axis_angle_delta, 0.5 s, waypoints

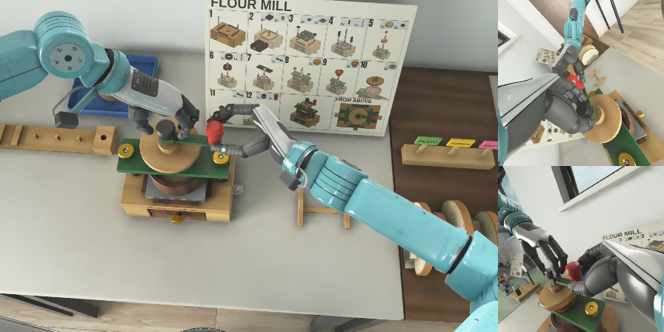R 478 -58 255, -1 91 -41, 97 11 22, 23, tips 15 26 125, 24 67 125, 7 62 126. L 478 31 261, 0 1 -100, -7 100 1, 40, tips 15 -19 124, 24 -74 125, 6 -74 125. Base. Camera 119 -123 918, 42 1 -91, 6 -100 2

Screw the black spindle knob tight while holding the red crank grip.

right position: 0.0 0.0 0.0; gripper: 2.1; thumb: 0.0 0.2 0.0; index: 0.0 0.0 0.0; middle: 0.0 -0.1 -0.1
left position: 0.0 -0.1 0.1; rotation: -0.01 -0.01 1.00 50.5; gripper: 4.4; thumb: 0.0 0.1 0.0; index: 0.0 -0.2 0.0; middle: 0.0 -0.2 0.0
